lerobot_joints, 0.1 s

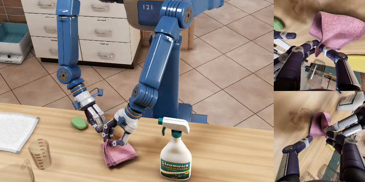R joints 125 10 98 94 -34 -146, 651 -144 78, 47 57 -67, 43 52 74, 37, tips 0 -27 146, 12 27 146, -12 26 146. L joints 110 -22 55 53 -39 -141, 700 -90 64, 22 -51 -83, 60 74 -30, 2, tips 0 7 145, 12 -9 149, -12 -16 146. Torso joints 778. Camera 1586 227 1113, -73 -17 -66, -19 98 -5
{"right_j1.pos": 124.7, "right_j2.pos": 9.5, "right_j3.pos": 97.9, "right_j4.pos": 94.3, "right_j5.pos": -34.4, "right_j6.pos": -145.6, "right_grip.pos": 29, "right_thumb_x.pos": 0.0, "right_thumb_y.pos": -27.2, "right_thumb_z.pos": 145.8, "right_index_x.pos": 11.5, "right_index_y.pos": 26.7, "right_index_z.pos": 146.5, "right_middle_x.pos": -11.5, "right_middle_y.pos": 26.0, "right_middle_z.pos": 146.4, "left_j1.pos": 110.0, "left_j2.pos": -21.5, "left_j3.pos": 55.2, "left_j4.pos": 53.0, "left_j5.pos": -38.6, "left_j6.pos": -141.1, "left_grip.pos": 2, "left_thumb_x.pos": 0.0, "left_thumb_y.pos": 7.1, "left_thumb_z.pos": 144.9, "left_index_x.pos": 11.5, "left_index_y.pos": -9.1, "left_index_z.pos": 148.8, "left_middle_x.pos": -11.5, "left_middle_y.pos": -15.7, "left_middle_z.pos": 145.5, "t1.pos": 777.5}

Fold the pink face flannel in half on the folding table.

{"right_j1.pos": 128.6, "right_j2.pos": 10.0, "right_j3.pos": 99.4, "right_j4.pos": 84.6, "right_j5.pos": -30.1, "right_j6.pos": -136.4, "right_grip.pos": 29, "right_thumb_x.pos": 0.0, "right_thumb_y.pos": -26.8, "right_thumb_z.pos": 146.0, "right_index_x.pos": 11.5, "right_index_y.pos": 25.9, "right_index_z.pos": 146.5, "right_middle_x.pos": -11.5, "right_middle_y.pos": 26.1, "right_middle_z.pos": 146.3, "left_j1.pos": 107.6, "left_j2.pos": -21.5, "left_j3.pos": 52.4, "left_j4.pos": 51.1, "left_j5.pos": -40.8, "left_j6.pos": -140.5, "left_grip.pos": 0, "left_thumb_x.pos": 0.0, "left_thumb_y.pos": 2.1, "left_thumb_z.pos": 143.0, "left_index_x.pos": 11.5, "left_index_y.pos": 0.9, "left_index_z.pos": 144.5, "left_middle_x.pos": -11.5, "left_middle_y.pos": -15.8, "left_middle_z.pos": 145.5, "t1.pos": 777.5}
